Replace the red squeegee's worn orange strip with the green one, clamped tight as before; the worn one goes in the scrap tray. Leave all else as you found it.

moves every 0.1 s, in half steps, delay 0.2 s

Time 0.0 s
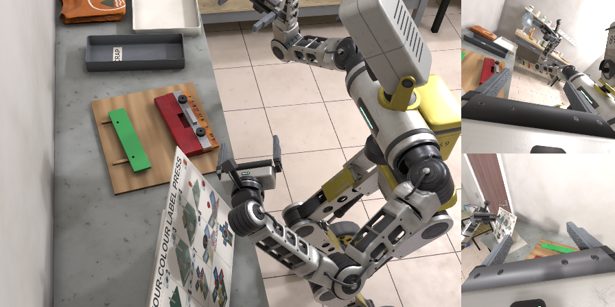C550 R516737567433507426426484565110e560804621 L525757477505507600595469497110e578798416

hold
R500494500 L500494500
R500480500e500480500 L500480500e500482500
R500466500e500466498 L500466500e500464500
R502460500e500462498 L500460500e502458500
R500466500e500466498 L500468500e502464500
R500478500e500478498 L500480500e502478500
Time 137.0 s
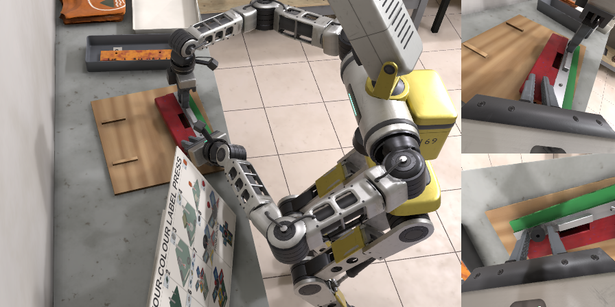C550 R481818568499600500536500407036e538769613 L486817528446552566577500564014e547781428

R498502502500500500481
R498502502
hold
hold
R498502500500512500500
R498502500500550500500
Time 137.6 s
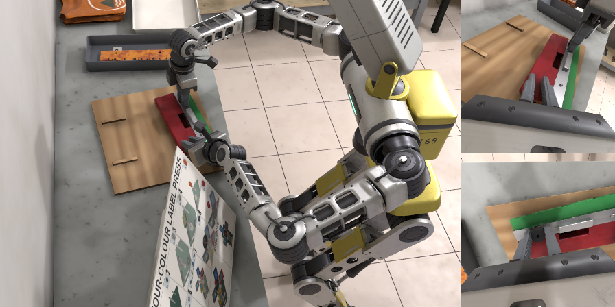C550 R481818568500600500540500408027e538769613 L486817528446552566577500564014e547781428

R498502500500588500500
R498502500500606500500
R498502500500608500500
R498502500500608500500
R498502500500610500500
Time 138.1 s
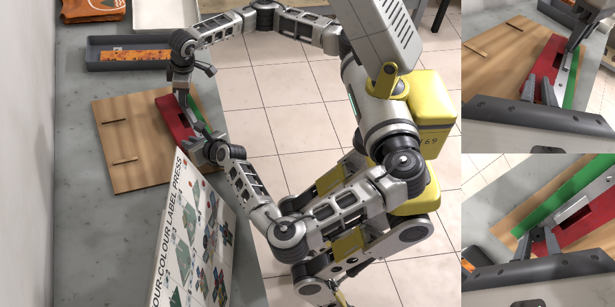C550 R481818568500600500485500401027e538770612 L486817528446552566577500564014e547781428

R498502500500610500500
R498502500500608500500
R498502500500608500500
R498502500500608500500
R498502500500608500500
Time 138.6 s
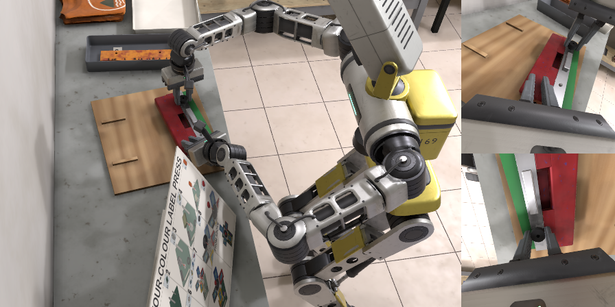C550 R481818568500600500408500462027e538771612 L486817528446552566577500564014e547781428

R498502500500608500500
R498502500500608500500
R498502500500610500500
R498502500500610500500
R498502500500608500500
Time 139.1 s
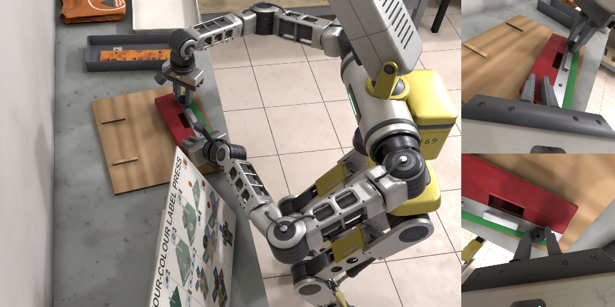C550 R481818568500600500419500558027e538773612 L486817528446552566577500564014e547781428

R498502500500608500500
R498502500500608500500
R498502500500608500500
R498502500500608500500
R498502500500610500500
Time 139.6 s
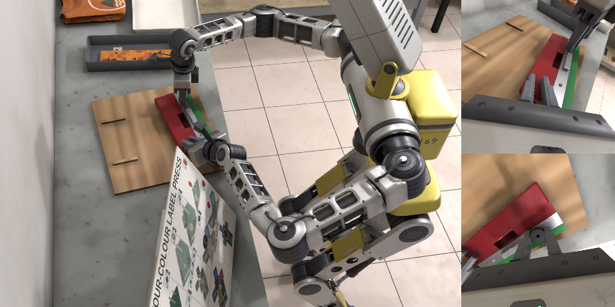C550 R481818568500600500508500600027e538775611 L486817528446552566577500564014e547781428

R498502500500610500500
R498502500500608500500
R500502500500608500500
R500502500500608500500
R498502500500608500500
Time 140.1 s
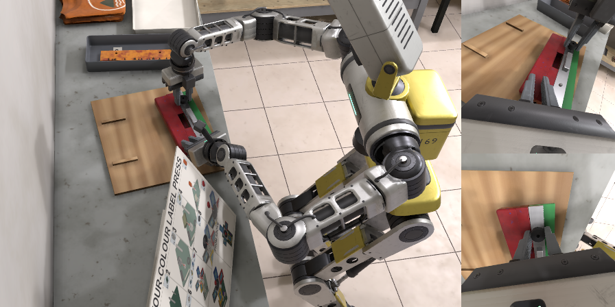C550 R481818568500600500589500545027e538778610 L486817528446552566577500564014e547781428

R498502500500608500500
R498502500500598500500
R500502500500560500500
hold
hold
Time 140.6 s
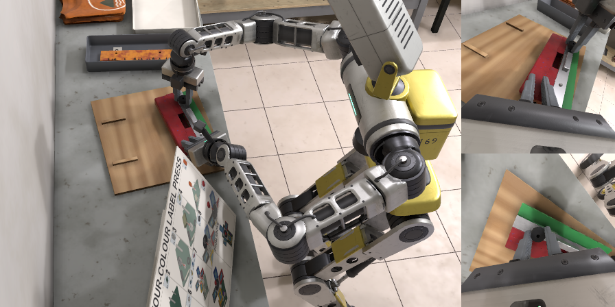C550 R481818568500600500587500451027e538780609 L486817528446552566577500564014e547781428

R498502500500500500510
hold
hold
R500500502500472500500
R500500502500430500500
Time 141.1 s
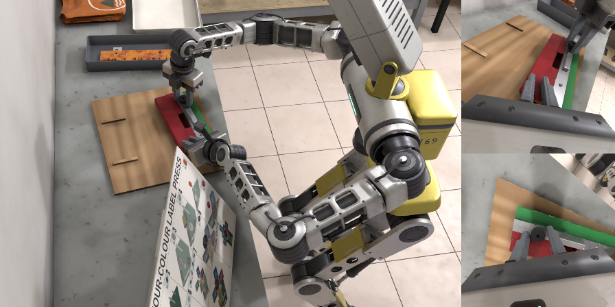C550 R481818568500600500582500443037e538781609 L486817528446552566577500564014e547781428

R498502500500404500500
R498502500500396500500
R498500502500396500500
R500500500500396500500
R500502500500394500500
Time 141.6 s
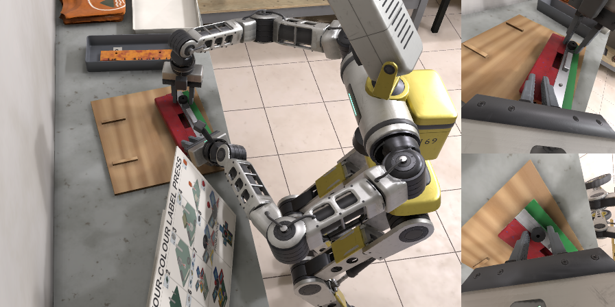C550 R481818568500600500600500503037e538779610 L486817528446552566577500564014e547781428

R498502500500394500500
R498502500500396500500
R498500500500396500500
R498500502500396500500
R498502502500396500500
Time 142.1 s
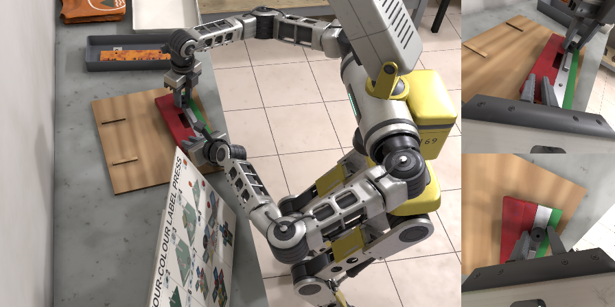C550 R481818568500600500553500585037e538776611 L486817528446552566577500564014e547781428

R500502500500394500500
R500502500500394500500
R498502500500396500500
R498502500500396500500
R498500502500396500500
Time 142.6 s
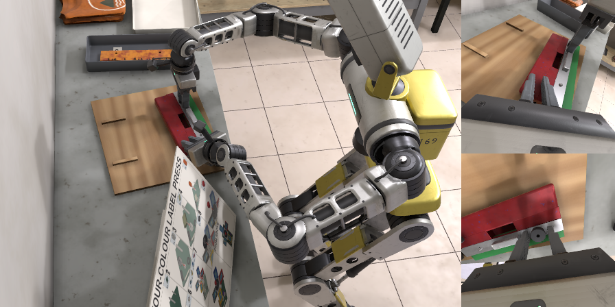C550 R481818568500600500458500591037e538774612 L486817528446552566577500564014e547781428

R500500502500396500500
R498502500500396500500
R498502498500394500500
R498502500500394500500
R500500500500396500500
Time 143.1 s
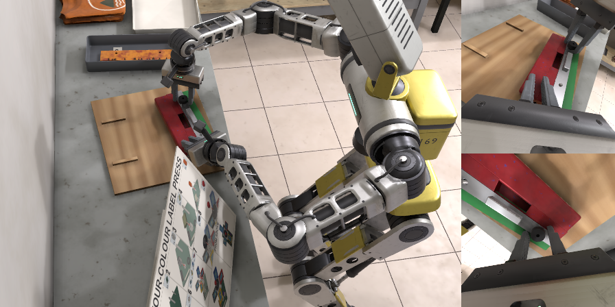C550 R481818569500600500401500516037e538772612 L486817528446552566577500564014e547781428

R500500500500424500500
R498502500500464500500
hold
R498502500500500500481
hold
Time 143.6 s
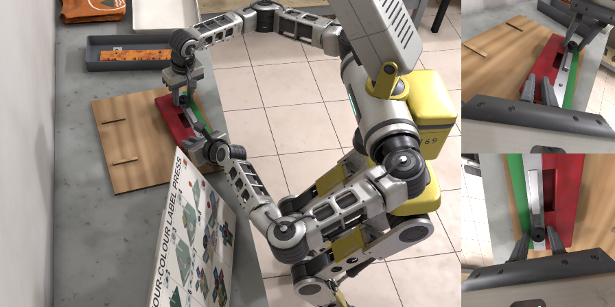C550 R481818568500600500417499444037e538771613 L486817528446552566577500564014e547781428

hold
hold
hold
R500502500500528500500
R500502500500572498500
R500502500500598498500
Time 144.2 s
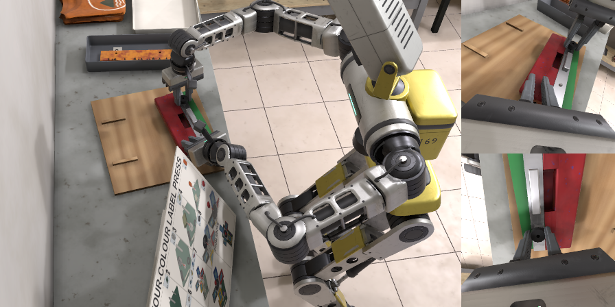C550 R481818568499600500417499444026e538771612 L486817528446552566577500564014e547781428

R500502500500604500500
R500502500500606500500
R500502500500606498500
R500502500500606500500
R500502500500606500500
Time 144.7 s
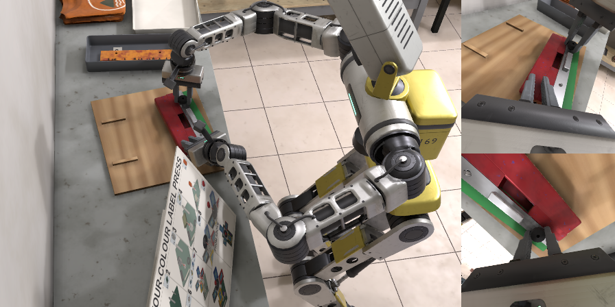C550 R481818568499600500403499525026e538772612 L486817528446552566577500564014e547781428

R500502500500606500500
R500502500498606500500
R500502500498596500500
R500502500500576500500
R500502500500564500500
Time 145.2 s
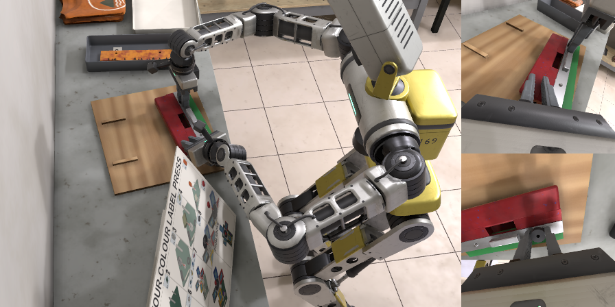C550 R481818568500600500469500595026e538774611 L486817528446552566577500564014e547781428

R500502500500560500500
R500502500500554500500
R500502500498546500500
R500502500498542500500
R500502500500542500500
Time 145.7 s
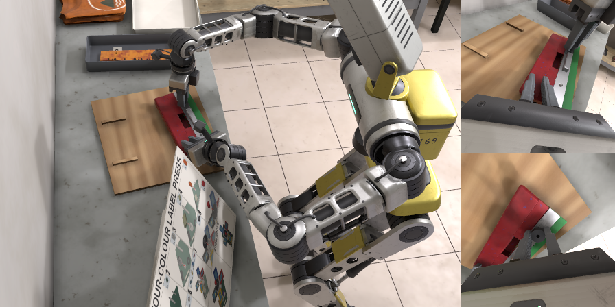C550 R481818568500600500529500596026e538776611 L486817528446552566577500564014e547781428

R500500500500532500500
hold
hold
R498500502500504500512
hold
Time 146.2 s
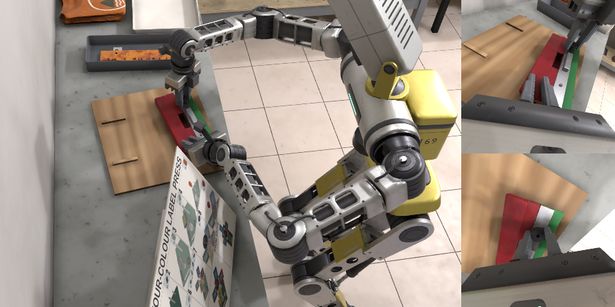C550 R481818568500600500554500584026e538776611 L486817528446552566577500564014e547781428

hold
R498502500
hold
R498500500502494502500 L501514496493496493500
R498496502503486505500 L501508494486492487505
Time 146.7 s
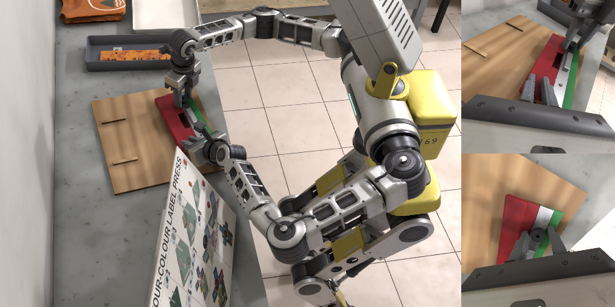C550 R481818569500600500556500583038e538776611 L486817528446552566577500564014e547781428

R496488501506474511500 L501494492475486479500
R493482503510462520500 L504478491469480470510
R493480503509454526500 L512472488468476465500
R494480499507452526500 L526482482466474463506
R492480499505452525500 L539494477467476461500
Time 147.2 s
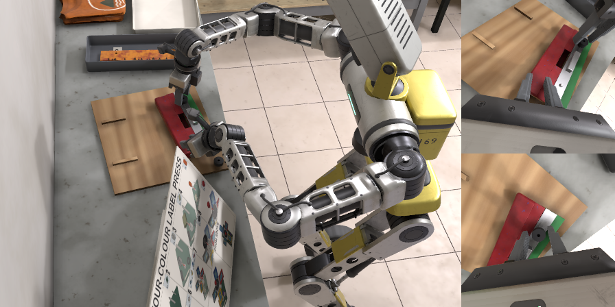C550 R480815569487599505535500594038e539775613 L486814526450572548569500573024e542773432

R490480498503452527500 L550506475471476460506
R488484498501452529500 L556512474473474458500
R486490499499454528492 L556512472473474458506
R482496501495454528500 L551510475477478461500
R480500500493452525488 L546508480482482464500
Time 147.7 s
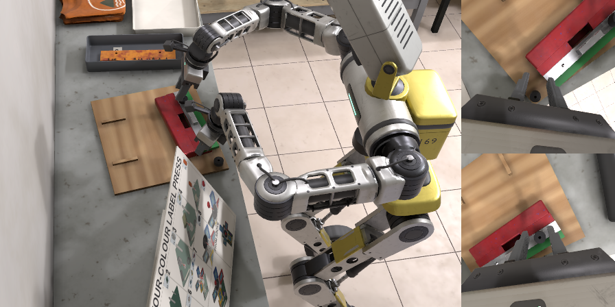C550 R477810568461592496490500599038e546774621 L499815520475596514549500587043e538762443

R480504498491452525500 L535506486489486473500
R480504498487452526496 L522506490493490482500
R480502498485452524500 L511504496
R482502497484452521496 L504500499498498498500
R484504497482452521500 L500500500
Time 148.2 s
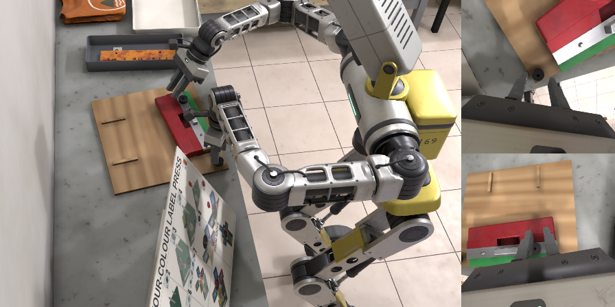C550 R472811568448579468447500585022e556774630 L508816516499600500537500593042e537761449

R486504499480452521496
R486500499480456519500
R489500496483462515500
R494500497486470510500
R498500498491480506500
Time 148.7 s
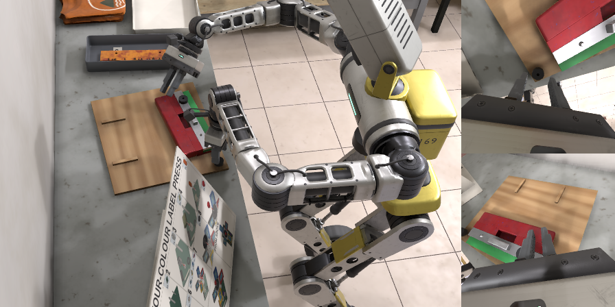C550 R468811568456562434417500556014e559778631 L509816516499600500536500593042e537761449

R498500498495490503500
hold
hold
L500502500500502500497
L500506500500512500500
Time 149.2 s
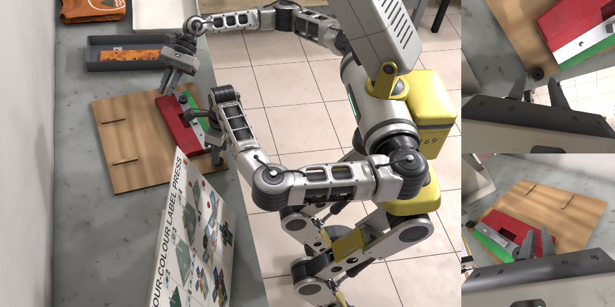C550 R467811567463556426411500545014e557782628 L509816516499600500536500593042e537761449

L500514500500522498500
L500522500500530498500
L502528500500532500500
L502532500500520500500
L500532498
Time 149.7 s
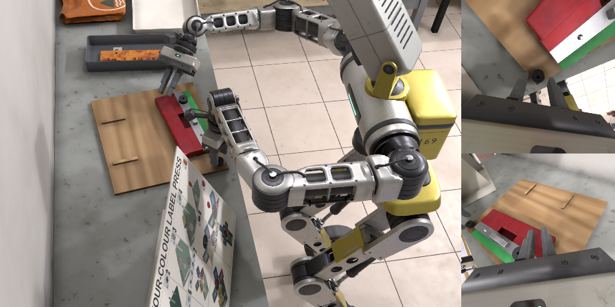C550 R467811567463556426411500545014e557782628 L509820516500600500552500585039e537763449

L500520500
L500506500500500500479
L500500500
hold
hold
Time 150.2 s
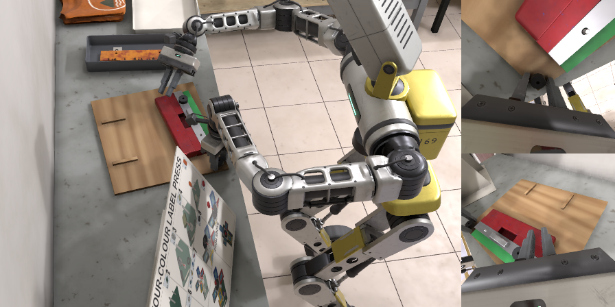C550 R467811567463556426411500545014e557782628 L509825516500600500557500582026e537766449

L500498500500498500500
L500488500500490500500
L500476500500478500490
L500460502500462500500
L497450506500450500500
L488460518500446500500
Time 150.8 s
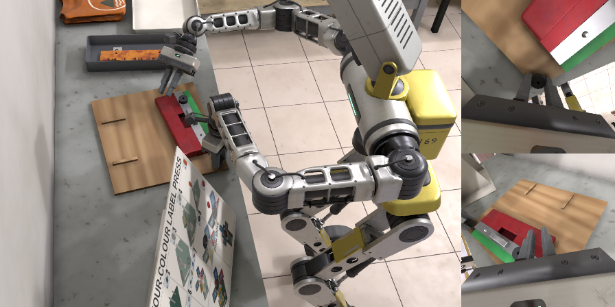C550 R467811567463556426411500545014e557782628 L509823516500600500550500586026e537765449

L480480533500444500500
L473494546500444500500
L468502549500444500500
L468504551500446502500
L468504551500446502500
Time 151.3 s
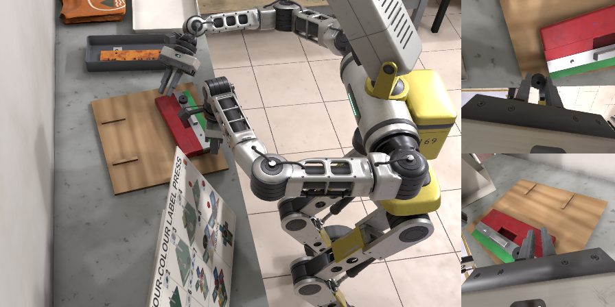C550 R467811567463556426411500545014e557782628 L505814522500600500502500600026e536761457

L471502545500452502500
L477502536500460500500
L485502526500472500500
L491502517502484502500
L495500507502492502500
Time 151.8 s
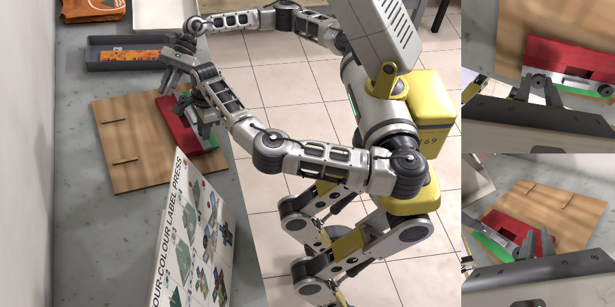C550 R467811567463556426411500545014e557782628 L497815535500600500456501590026e538761475

L498500502500498500500
hold
hold
R500516500 L502506498
R500528498 L502512498
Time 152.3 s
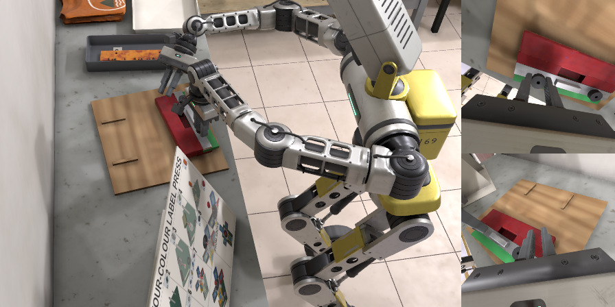C550 R467811567463556426411500545014e557782628 L496815537500600500449500586026e538761479

R500530498 L500514498
R500526498 L500512500
R500522500
R500518500 L500504500500508500500
L500504500500544500500
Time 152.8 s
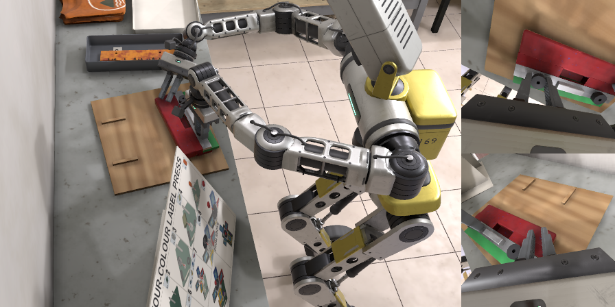C550 R467817567463556426411500545014e557784627 L496818537500600500450500586026e538762478

L500504500500584500500
L500504500500602500500
L500504500500606500500
L500504502500608500500
L500504502500608500500
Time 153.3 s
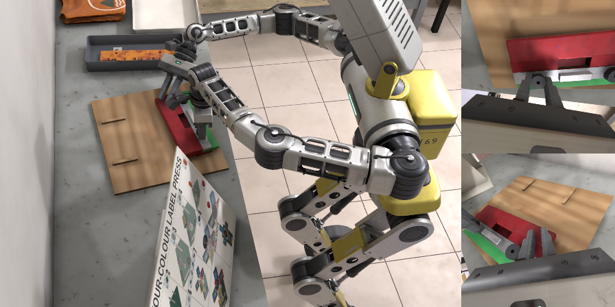C550 R467817567462554425411500545014e557785627 L496818536500600500498500600026e538762478

L500504502500608500500
L500504502500608500500
L500504502500608500500
L500504502500608500500
L500504502500608500500
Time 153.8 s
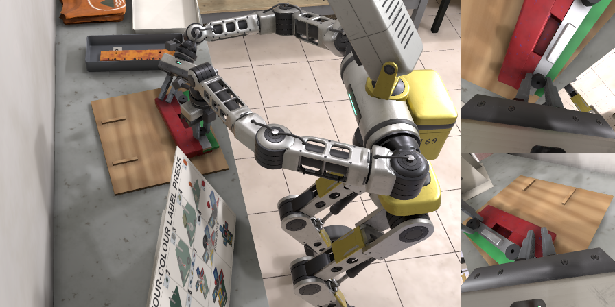C550 R467817567462554425411500545014e557785627 L496818536500600500583500555026e538761478

L502504502500608500500
L502504502500608500500
L502502502500608500500
L502502502500608500500
L502500502500608500500
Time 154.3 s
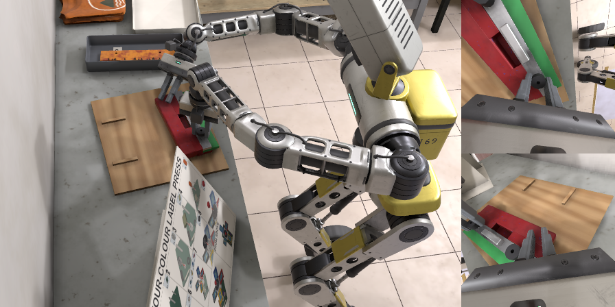C550 R467817567462554425411500545014e557785627 L496818536500600500592500460026e538761479

L502498502500608500500
R502518500505498497500 L502498502500608500500
L502496502500608500500
L502494502500608500500
L502492500500608500500
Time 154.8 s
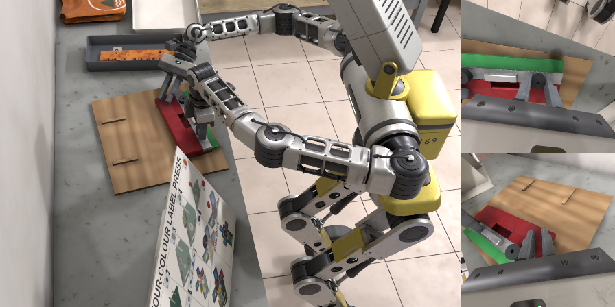C550 R467817567462554425411500545014e557785627 L495818536500600500516500401026e539761479

L502492500500602500500
L500492500500564500500
R504518501 L500492500500524500500
hold
hold
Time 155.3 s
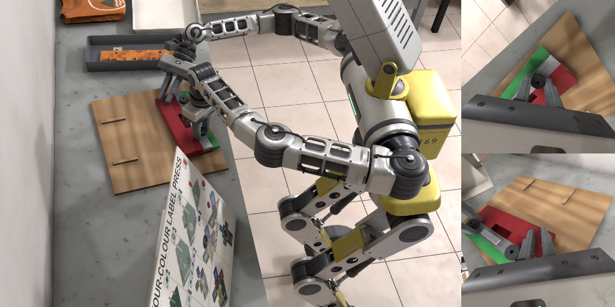C550 R467817567463555425410500544014e557785626 L496818537500600500435500424026e539761479

L500500500
hold
hold
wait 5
L498500500500500500510
hold
